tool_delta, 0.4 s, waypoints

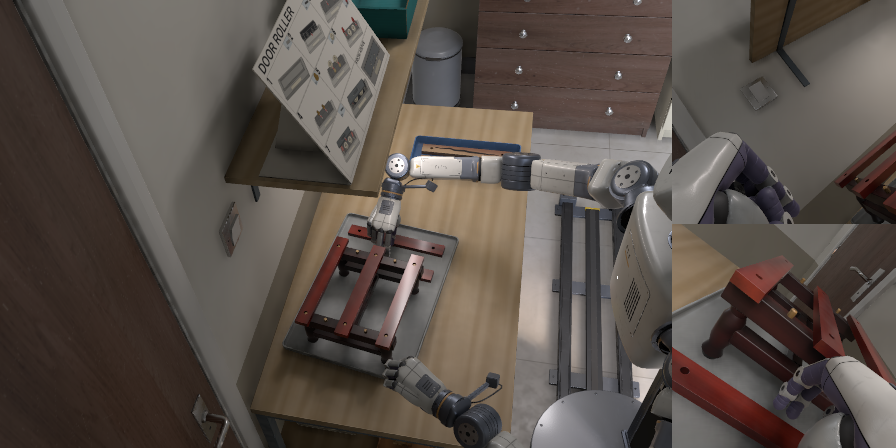R -8 1451 1175, -9 97 -24, -36 -26 -90, 44, tips 15 18 124, 24 76 125, 6 76 125, -10 40 66, -21 40 59. L -11 1282 704, -55 67 50, 50 74 -45, 0, tips 21 -44 81, 18 -48 124, 6 -44 74, -10 -40 66, -22 -38 59. Base. Camera 1504, -8 75 66, 99 10 0

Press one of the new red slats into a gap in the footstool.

R493459486500501498501t500499501i500500500r500500500l500500500 L500500500t500499500i500500500m500500500r500500500l500500501 B500500500
